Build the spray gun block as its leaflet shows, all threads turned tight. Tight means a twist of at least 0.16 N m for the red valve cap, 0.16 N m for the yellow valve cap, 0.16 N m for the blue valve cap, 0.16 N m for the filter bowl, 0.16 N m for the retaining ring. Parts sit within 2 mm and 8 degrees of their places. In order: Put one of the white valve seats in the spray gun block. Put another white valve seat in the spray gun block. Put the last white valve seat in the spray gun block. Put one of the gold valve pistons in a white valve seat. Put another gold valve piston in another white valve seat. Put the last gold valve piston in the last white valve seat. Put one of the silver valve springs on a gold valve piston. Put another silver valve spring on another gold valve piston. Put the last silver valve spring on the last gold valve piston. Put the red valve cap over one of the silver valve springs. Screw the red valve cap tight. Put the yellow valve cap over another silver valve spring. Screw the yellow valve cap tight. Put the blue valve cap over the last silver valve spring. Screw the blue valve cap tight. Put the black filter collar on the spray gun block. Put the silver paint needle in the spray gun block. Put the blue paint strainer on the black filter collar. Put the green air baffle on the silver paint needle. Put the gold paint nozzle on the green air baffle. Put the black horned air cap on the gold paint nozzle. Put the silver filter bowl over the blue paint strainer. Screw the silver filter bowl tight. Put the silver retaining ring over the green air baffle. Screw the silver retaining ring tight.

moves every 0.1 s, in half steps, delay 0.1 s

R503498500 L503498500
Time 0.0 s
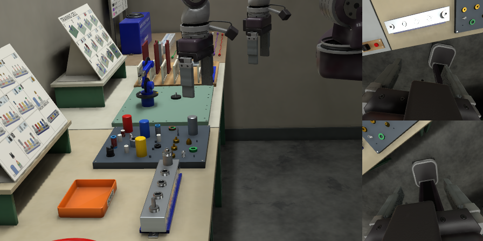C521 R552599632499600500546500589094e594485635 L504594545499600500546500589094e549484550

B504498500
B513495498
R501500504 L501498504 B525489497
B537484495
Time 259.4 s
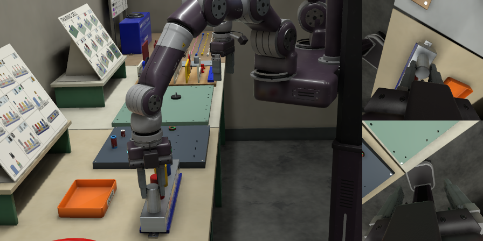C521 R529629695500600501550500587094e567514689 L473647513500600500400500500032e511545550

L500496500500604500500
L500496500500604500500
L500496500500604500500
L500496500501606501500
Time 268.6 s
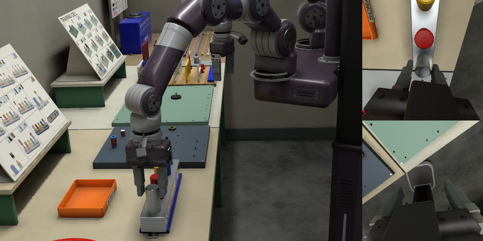C521 R529629695500600501550500587094e567514689 L473647513500600500597500476044e510545550

L501466501
L501456507500498500500
L500456518500494500500
L495468548500484500500
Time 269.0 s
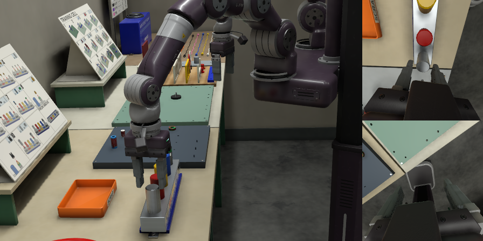C521 R529629695500600501550500587094e567514689 L473640513500600500597500477044e511541552

L488484576500474500508
L485496597500462500500
L483502607500452500500
L483506610500446500500
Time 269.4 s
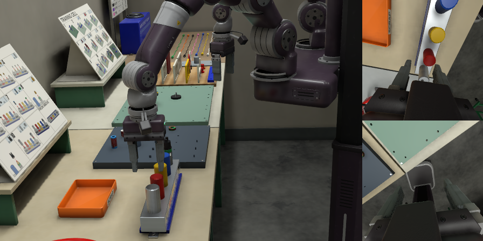C521 R529629695500600501550500587094e567514689 L470637530500600499600500500052e511534560

L483508610503440500500
L483510610503434500500
L481510611501432501500
L483512610501430501500
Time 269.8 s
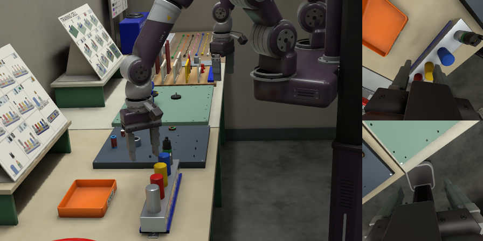C521 R529629695500600501550500587094e567514689 L466640553500600499590500544052e507530572

L483512610501428501500
L484514611501426499500
L483514610503426500500
L483516610501426501500
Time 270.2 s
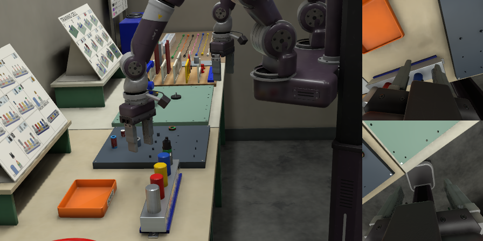C521 R529629695500600501550500587094e567514689 L462643576500600499555501583052e503530585

L483516610501428501500
L481516611501430501500
L482518608501434501500
L483520610503440500500
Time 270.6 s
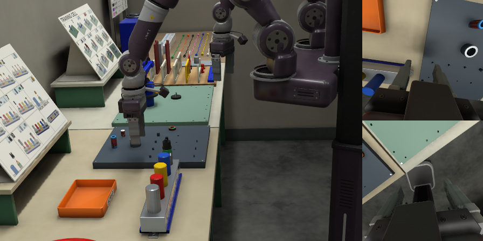C521 R529629695500600501550500587094e567514689 L457646599500600499507501600052e499533598

L483522610503444500500
L483524604501452501500
L484526595501460501500
L488524573503472503500
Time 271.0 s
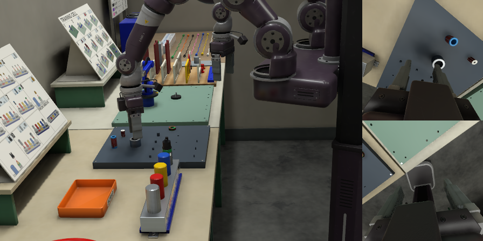C521 R529629695500600501550500587094e567514689 L453652622500600499469501595052e496539612

L492518545503482503500
L498510518
hold
hold
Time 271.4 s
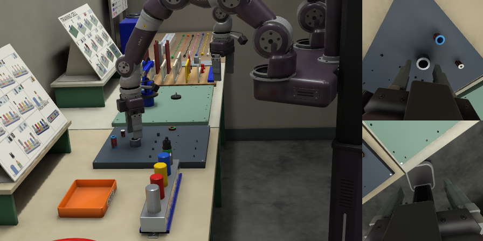C521 R529629695500600501550500587094e567513689 L452655630499600500458500591052e494544618

hold
L500510503
L501522504
L501528504
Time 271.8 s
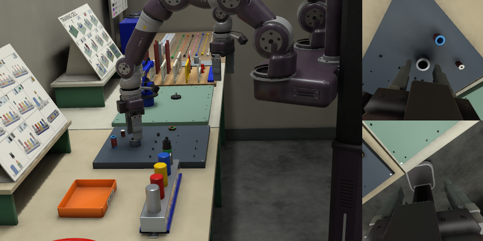C521 R529629695500600500550500587094e567514689 L452657630499600500458499591052e494544618

L501528501
L501522499
L501514499
L503506500
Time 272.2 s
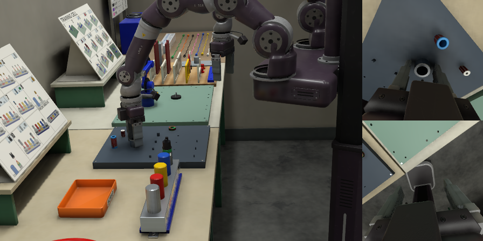C521 R529629695500600500550500587094e567513689 L451663630500600501458499591052e492550619

hold
hold
L500496500500500500460
L500498500500500500460
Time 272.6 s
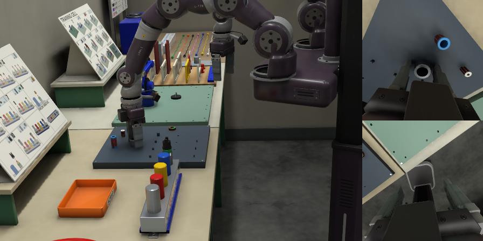C521 R529629695500600500550500587094e567514689 L451663630499600501458499591037e492550619

L503498500500500500463
L503498500
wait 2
L504484496500496500500
L509468489500488500500
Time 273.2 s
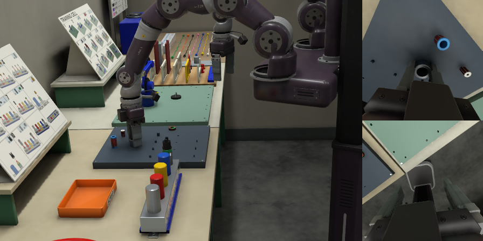C521 R529629695500600500550500587094e567514689 L451663630500600501458499591034e492550619

L519454470500464500500
L530448449500438500500
L534452439500422500500
L534458439499416499500
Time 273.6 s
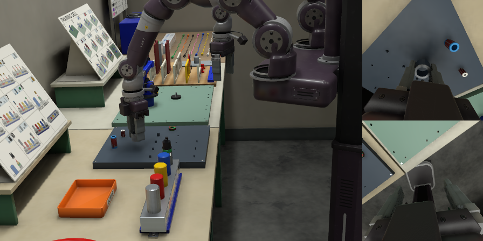C521 R529629695500600500550500587094e567514689 L456654622499600501431498572034e497539612

L533462444499414499500
L531464445499412499500
L531468448499412499500
L530470449499412499500
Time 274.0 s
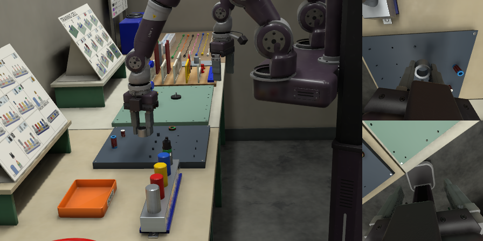C521 R529629695500600500550500587094e567514689 L461647612499600501403498525034e501532607

L531472448500412500500
L530472449500412500500
L530472446499412499500
L531472445499412499500
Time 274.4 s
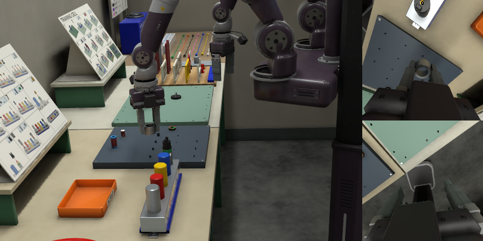C521 R529629695500600500550500587094e567514689 L468640600499600501411499454034e507525599

L533472444499412499500
L534472439500414500500
L537472434500418500500
L538476431499424499500
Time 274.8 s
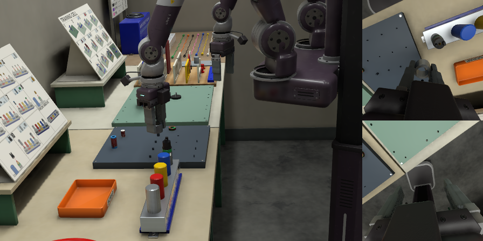C521 R529629695500600500550500587094e567514689 L473636589499600501449500414034e512520594

L530488446499446499500
L522498464499466499500
L512502484499484499500
hold
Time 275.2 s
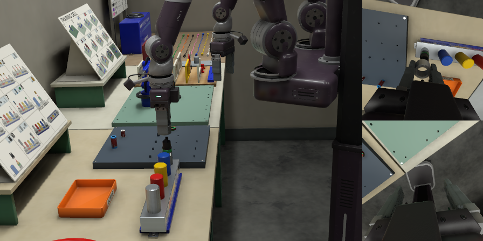C521 R529629695500600500550500587094e567514689 L479633577499600501489501401034e517518588

L503498500
hold
L503500500
L503514500
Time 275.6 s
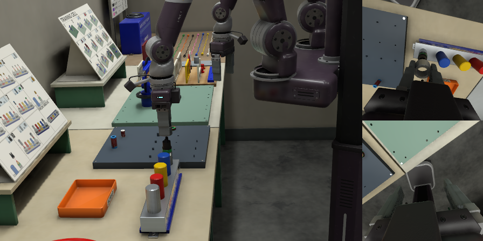C521 R529629695500600501550500587094e567514689 L480633577499600500491500400034e517518587

L503530503
L503534503
L501530501
L503520500
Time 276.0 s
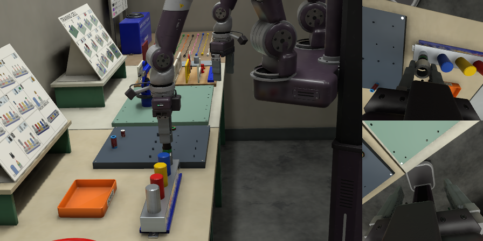C521 R528629695500600501550500587094e567514689 L480640577500600500491500400034e513522586

L503512500
L504504502
hold
hold
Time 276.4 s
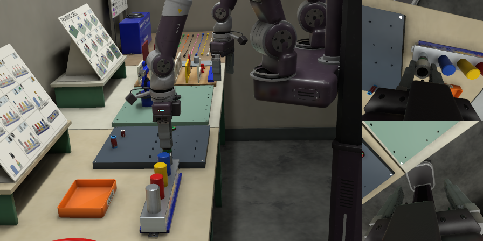C521 R529629695500600501550500587094e567514689 L480642577499600500491500400034e512524586

hold
L503500500
L503502500503500500500
L503504500
hold
L501502501503500500500
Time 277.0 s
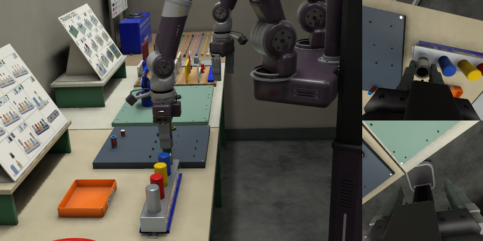C521 R529629695500600501550500587094e567514689 L480643577499600502491502400034e511524585

L503500503506500500500
hold
L503498500
L503500500
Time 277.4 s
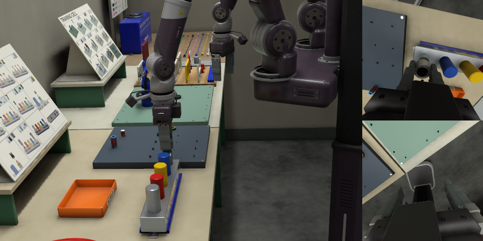C521 R529629695500600501550500587094e567514689 L480644577499600504491504400034e511525585

L504502502
hold
L503502500497500500500
L503504500494500500500
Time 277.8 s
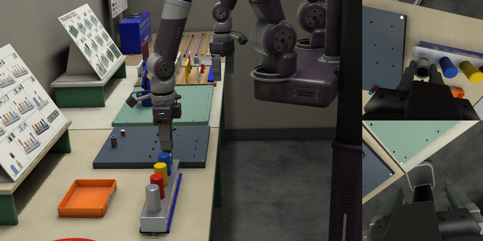C521 R529629695500600501550500587094e567514689 L480644577499600504491504400034e511525584

L501504499493500501500
hold
hold
hold
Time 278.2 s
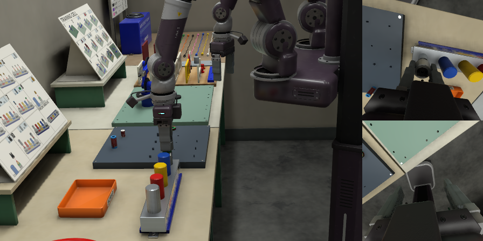C521 R529629695500600501550500587094e567514689 L480645577499600500491500400034e510526585

hold
L504496502
hold
L503500500501500499500
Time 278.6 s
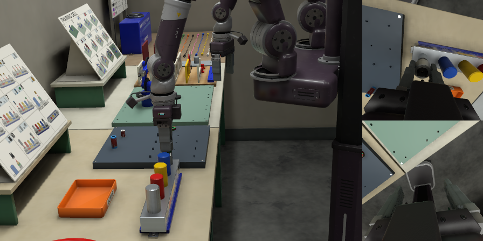C521 R529629695500600501550500587094e567514689 L480645577499600500491500400034e510525585

L501504499506500500500
L500506497506500500500
L503506497
L503504500
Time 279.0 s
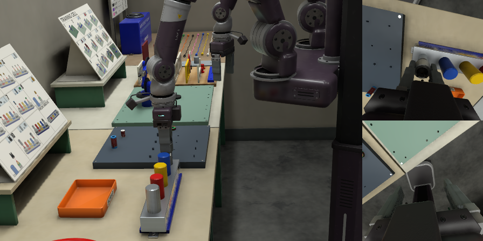C521 R529629695500600501550500587094e567514689 L480646576499600503491503400034e510526584

L504500504
hold
L504500504
L503498503499500501500
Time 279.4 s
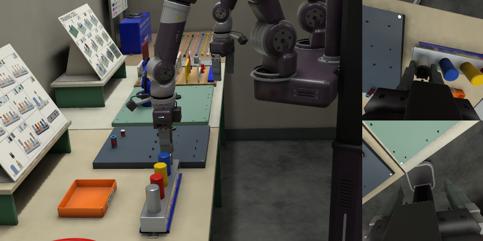C521 R529629695500600501550500587094e567514689 L480647577499600503491503400034e509527584

L503498503497500500500
L501500501496500501500
L503502500
hold
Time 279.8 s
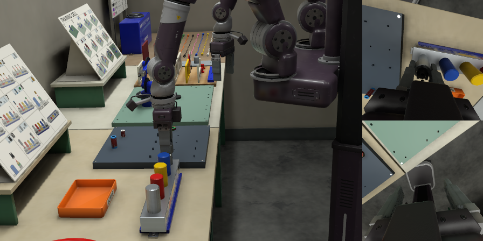C521 R529629695500600501550500587094e567514689 L480647577499600500491500400034e509527585

L503500500500500500500
hold
hold
L503500500500532500500
L503500500500564500500
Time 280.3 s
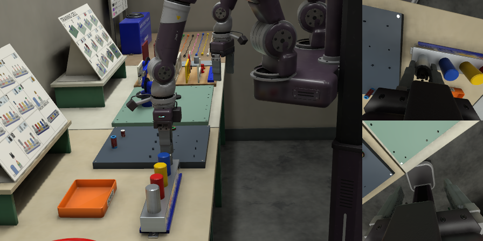C521 R529629695500600501550500587094e567514689 L480647577499600500483500402034e509527585

L503500500500588500500
L503500500499600501500
L503500500499606501500
L503500500500606500500
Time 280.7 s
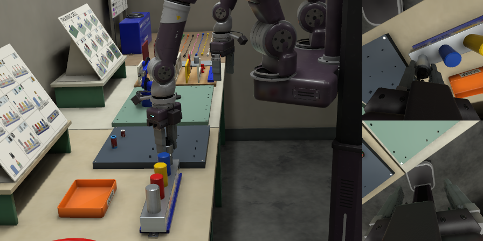C521 R529629695500600501550500587094e567514689 L480647577499600500430500429034e509527585

L503500500500608500500
L503500500499608501500
L503500500499608501500
L503500500499606501500e506502500
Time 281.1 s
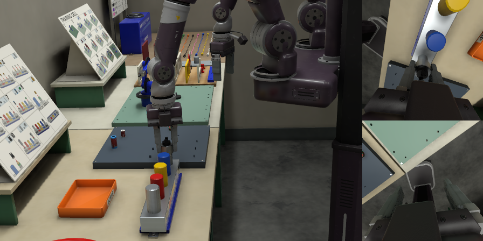C521 R529629695500600501550500587094e567514689 L480647577499600500400499500034e509527585

Re496498501 L503500500500606500500e506504503
L503500500501606501500
L503500500501606501500
L501500501501606501500
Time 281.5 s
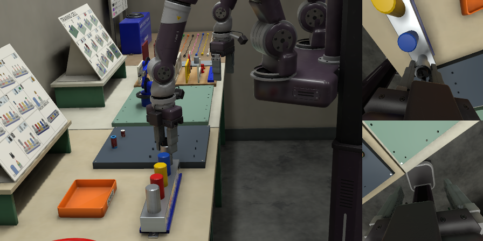C521 R529629695500600500550500587094e567513689 L480647577500600500429499571034e510528585

L501500501501608501500
L501500501501606501500
L501500501501606501500
L501498501501608501500
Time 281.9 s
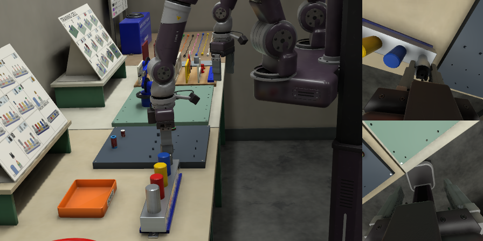C521 R529629695500600501550500587094e567513689 L480647576500600500500500600034e510528585

L501498501501608501500
L501498501501608501500
L501498501501606501500
L501498501501606501500
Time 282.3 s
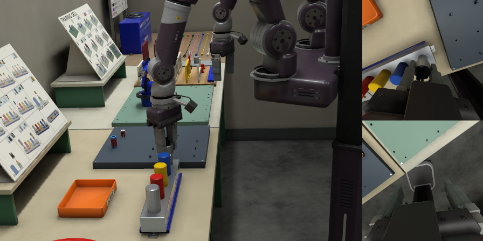C521 R529629695500600501550500587094e567513689 L480647576499600500578501562034e510528585

L501498501500606500500
L501498501500608500500
L501498501500608500500
L501498501500606500500
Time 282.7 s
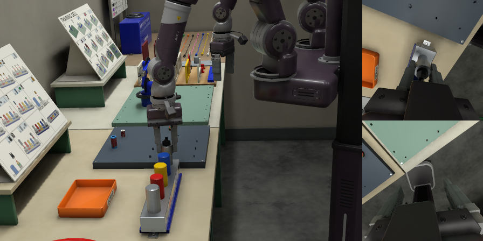C521 R529629695500600501550500587094e567513689 L480647576499600500599501488034e510528585

L501498501500606500500
L503498500500604500500
L503498500500586500500
L503498500500560500500
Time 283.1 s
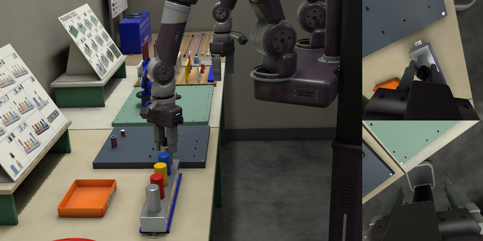C521 R529629695500600501550500587094e567513689 L480647576499600500571501429034e510528585

L503498500500532500500
L503498500500512500500
hold
hold
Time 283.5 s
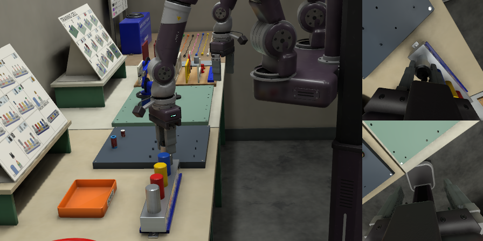C521 R529629695500600501550500587094e567513689 L480647576499600500555501416034e510528585

L503498500500500500510
L503498500500500500509
hold
hold
L501498501500494500500
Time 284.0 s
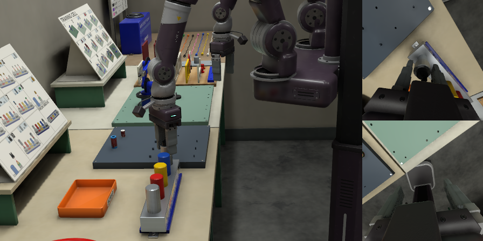C521 R529629695500600501550500587094e567513689 L480647576499600500555501416044e510528585

L501498501500470500500
L504498502500442500500
L504498502500416500500
L503496500500402500500
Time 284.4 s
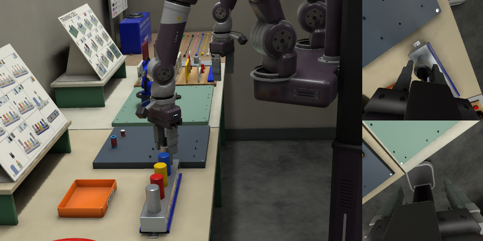C521 R529629695500600501550500587094e567513689 L480647576499600500571501430043e510528585

L503496500500396500500
L503498500500396500500
L501498501500396500500
L501498501500396500500
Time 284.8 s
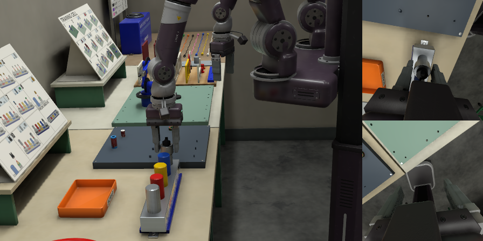C521 R529629695500600501550500587094e567513689 L480647576499600500600501498043e510528585

L503498500500398500500
L503498500500398500500
L503498500500396500500
L504498502500394500500
